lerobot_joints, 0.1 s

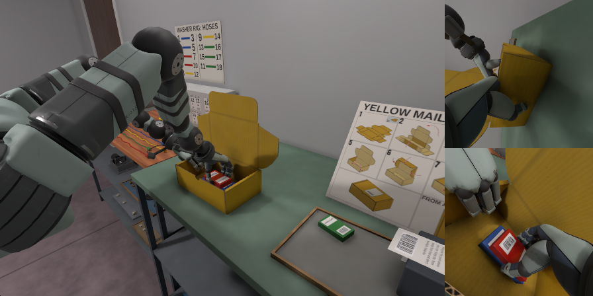R joints 122 -12 34 95 34 9 12, 538 5 886, 0 0 -100, 100 5 0, 48, tips 12 7 105, 18 68 105, 3 67 105, -11 67 102. L joints 114 29 15 98 -29 -9 -110, 534 122 878, 43 -18 -88, -2 98 -21, 3, tips 10 -34 102, 17 -49 105, 3 -50 105, -11 -52 102. Torso joints 728. Base. Camera 109 -563 1317, 57 71 -41, 76 -65 -6
{"right_j1.pos": 122.1, "right_j2.pos": -12.1, "right_j3.pos": 33.8, "right_j4.pos": 94.7, "right_j5.pos": 33.6, "right_j6.pos": 8.9, "right_j7.pos": 12.2, "right_grip.pos": 59, "right_thumb_x.pos": 12.2, "right_thumb_y.pos": 7.2, "right_thumb_z.pos": 104.5, "right_index_x.pos": 18.2, "right_index_y.pos": 67.7, "right_index_z.pos": 105.2, "right_middle_x.pos": 3.5, "right_middle_y.pos": 67.5, "right_middle_z.pos": 105.4, "right_ring_x.pos": -11.0, "right_ring_y.pos": 66.8, "right_ring_z.pos": 102.3, "left_j1.pos": 114.5, "left_j2.pos": 28.8, "left_j3.pos": 14.9, "left_j4.pos": 98.0, "left_j5.pos": -29.4, "left_j6.pos": -9.5, "left_j7.pos": -110.1, "left_grip.pos": 3, "left_thumb_x.pos": 10.5, "left_thumb_y.pos": -34.4, "left_thumb_z.pos": 102.3, "left_index_x.pos": 17.5, "left_index_y.pos": -49.0, "left_index_z.pos": 104.6, "left_middle_x.pos": 3.2, "left_middle_y.pos": -50.2, "left_middle_z.pos": 104.9, "left_ring_x.pos": -10.7, "left_ring_y.pos": -52.0, "left_ring_z.pos": 102.3, "t1.pos": 728.0, "forward.pos": 0.0, "left.pos": 0.0, "turn_left.pos": 0.0}

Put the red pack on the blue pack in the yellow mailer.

{"right_j1.pos": 121.8, "right_j2.pos": -12.2, "right_j3.pos": 33.7, "right_j4.pos": 94.1, "right_j5.pos": 33.5, "right_j6.pos": 8.5, "right_j7.pos": 11.9, "right_grip.pos": 65, "right_thumb_x.pos": 12.2, "right_thumb_y.pos": 4.1, "right_thumb_z.pos": 104.4, "right_index_x.pos": 18.2, "right_index_y.pos": 72.1, "right_index_z.pos": 105.1, "right_middle_x.pos": 3.4, "right_middle_y.pos": 71.7, "right_middle_z.pos": 105.4, "right_ring_x.pos": -11.1, "right_ring_y.pos": 71.1, "right_ring_z.pos": 102.3, "left_j1.pos": 111.8, "left_j2.pos": 28.3, "left_j3.pos": 15.1, "left_j4.pos": 96.2, "left_j5.pos": -29.4, "left_j6.pos": -9.4, "left_j7.pos": -110.5, "left_grip.pos": 0, "left_thumb_x.pos": 18.8, "left_thumb_y.pos": -70.4, "left_thumb_z.pos": 77.4, "left_index_x.pos": 16.8, "left_index_y.pos": -25.5, "left_index_z.pos": 92.2, "left_middle_x.pos": 4.2, "left_middle_y.pos": -36.9, "left_middle_z.pos": 98.8, "left_ring_x.pos": -9.9, "left_ring_y.pos": -45.0, "left_ring_z.pos": 100.1, "t1.pos": 726.8, "forward.pos": 0.0, "left.pos": 0.1, "turn_left.pos": 0.0}
